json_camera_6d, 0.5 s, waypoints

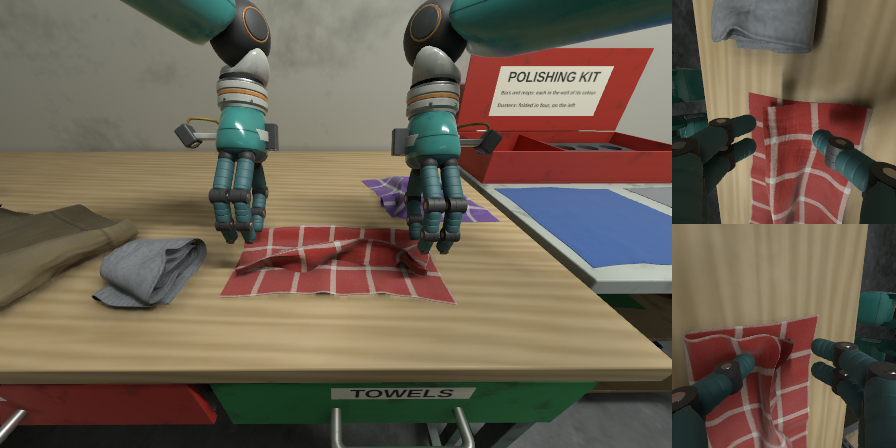R 116 14 317, 0 99 16, 1 16 -99, 49, tips 0 -35 145, 12 32 147, -12 32 147. L -119 3 329, -1 99 16, 0 -16 99, 49, tips 0 34 145, 12 -32 146, -12 -32 146. Base. Head 0 33. Camera 1055, 0 -84 -54
{"right": {"position": [0.116, 0.014, 0.317], "rotation": [1.000, -0.003, 0.005, 0.005, 0.159, -0.987], "gripper": 0.049, "thumb": [0.000, -0.035, 0.145], "index": [0.012, 0.032, 0.147], "middle": [-0.012, 0.032, 0.147]}, "left": {"position": [-0.119, 0.003, 0.329], "rotation": [-1.000, -0.011, -0.004, -0.003, -0.161, 0.987], "gripper": 0.049, "thumb": [0.000, 0.034, 0.145], "index": [0.012, -0.032, 0.146], "middle": [-0.012, -0.032, 0.146]}, "base": [0.000, 0.000, 0.000], "head": [0.000, 0.576]}

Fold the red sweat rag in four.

{"right": {"position": [0.117, 0.012, 0.292], "rotation": [1.000, 0.004, 0.009, 0.008, 0.184, -0.983], "gripper": 0.051, "thumb": [0.000, -0.034, 0.146], "index": [0.012, 0.033, 0.147], "middle": [-0.012, 0.033, 0.147]}, "left": {"position": [-0.119, 0.001, 0.304], "rotation": [-1.000, -0.010, -0.005, -0.003, -0.187, 0.982], "gripper": 0.051, "thumb": [0.000, 0.035, 0.145], "index": [0.012, -0.033, 0.146], "middle": [-0.012, -0.033, 0.146]}, "base": [0.000, 0.000, 0.000], "head": [0.000, 0.576]}
